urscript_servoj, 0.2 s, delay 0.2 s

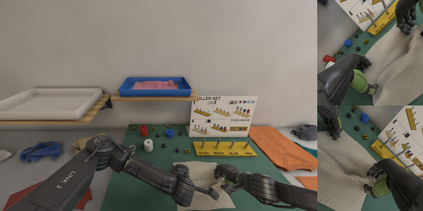R joints 78 80 -116 127 -157 41 -108, 374 -301 15, 0 1 -100, 99 15 0, 29, tips 15 26 123, 21 66 124, 4 73 125, -13 71 122, -27 73 109. L joints 74 -1 -109 104 30 -84 105, 371 -113 16, 4 -1 -100, -98 21 -4, 61, tips 15 -11 124, 21 -87 125, 4 -87 125, -13 -87 122, -28 -89 109. Torso joints 469. Base. Head 0 32. Camera 109 -1 612, 85 0 -52, 0 -100 0
servoj([1.3632, 1.3957, -2.0269, 2.2151, -2.7388, 0.7213, -1.8873]) # right
rq_move(178) # right
set_thumb([0.015, 0.026, 0.123]) # right
set_index([0.021, 0.066, 0.124]) # right
set_middle([0.004, 0.073, 0.125]) # right
set_ring([-0.013, 0.071, 0.122]) # right
set_little([-0.027, 0.073, 0.109]) # right
servoj([1.2944, -0.0096, -1.9107, 1.8122, 0.5316, -1.4628, 1.8309]) # left
rq_move(93) # left
set_thumb([0.015, -0.011, 0.124]) # left
set_index([0.021, -0.087, 0.125]) # left
set_middle([0.004, -0.087, 0.125]) # left
set_ring([-0.013, -0.087, 0.122]) # left
set_little([-0.028, -0.089, 0.109]) # left
set_torso([0.469])
set_base([0.000, 0.000, 0.0000])
set_head([0.0026, 0.5501])

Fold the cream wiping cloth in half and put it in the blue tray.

servoj([1.3522, 1.3862, -2.0241, 2.2012, -2.7657, 0.7135, -1.8651]) # right
rq_move(242) # right
set_thumb([0.016, 0.042, 0.120]) # right
set_index([0.021, 0.060, 0.124]) # right
set_middle([0.004, 0.066, 0.124]) # right
set_ring([-0.013, 0.064, 0.122]) # right
set_little([-0.027, 0.066, 0.109]) # right
servoj([1.2820, -0.0136, -1.9231, 1.8242, 0.5190, -1.4762, 1.8451]) # left
rq_move(6) # left
set_thumb([0.015, 0.017, 0.120]) # left
set_index([0.021, -0.093, 0.125]) # left
set_middle([0.004, -0.093, 0.125]) # left
set_ring([-0.013, -0.094, 0.122]) # left
set_little([-0.028, -0.095, 0.107]) # left
set_base([0.000, 0.000, 0.0001])
set_head([0.0055, 0.5508])
